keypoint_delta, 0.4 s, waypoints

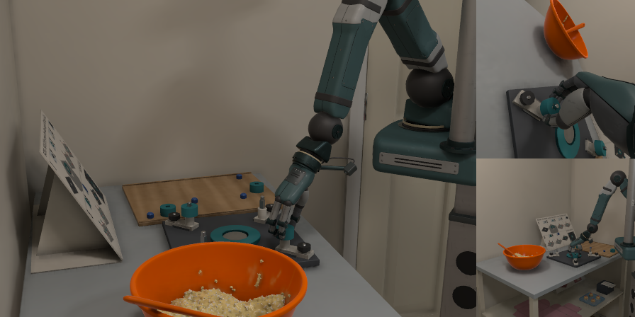R 102 534 1266, -14 98 11, -63 0 -78, 34, tips 14 21 124, 24 70 126, 6 70 126. Base. Camera 606, 0 28 96, 100 0 0

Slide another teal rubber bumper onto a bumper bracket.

R500501500511500513490500487t501490500i500510500m500511500 B500500500
